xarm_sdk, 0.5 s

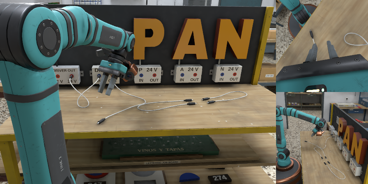R 399 -225 96, -27 46 -85, 86 51 1, 32. Camera -458 -14 440, 86 -36 -37, -38 -92 1
arm.set_servo_cartesian([399.4, -224.9, 95.9, 179.5, -32.1, 121.1])
arm.set_gripper_position(246)

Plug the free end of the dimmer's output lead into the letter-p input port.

arm.set_servo_cartesian([352.9, -208.8, 58.5, 179.9, -32.1, 145.5])
